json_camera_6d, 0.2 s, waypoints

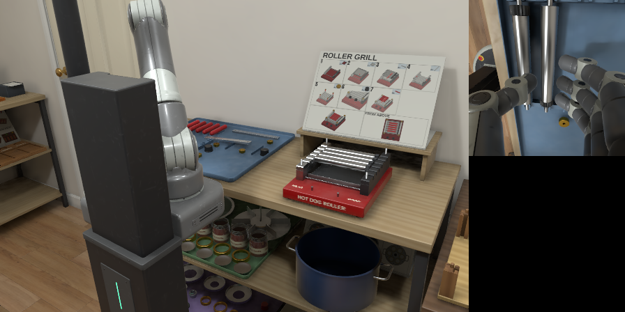R -283 -79 1602, -2 96 29, 57 -22 79, 26, tips 0 -26 176, 30 24 178, 0 24 178, -30 24 178. Base. Camera 620, -5 -92 -39
{"arm": {"position": [-0.283, -0.079, 1.602], "rotation": [-0.818, -0.182, 0.545, 0.574, -0.224, 0.787], "gripper": 0.026, "thumb": [0.000, -0.026, 0.176], "index": [0.030, 0.024, 0.178], "middle": [0.000, 0.024, 0.178], "ring": [-0.030, 0.024, 0.178]}, "base": [0.000, 0.000, 0.000]}

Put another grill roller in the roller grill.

{"arm": {"position": [-0.288, -0.079, 1.604], "rotation": [-0.821, -0.187, 0.540, 0.571, -0.227, 0.789], "gripper": 0.026, "thumb": [0.000, -0.026, 0.176], "index": [0.030, 0.023, 0.178], "middle": [0.000, 0.024, 0.178], "ring": [-0.030, 0.024, 0.178]}, "base": [0.000, 0.000, 0.001]}
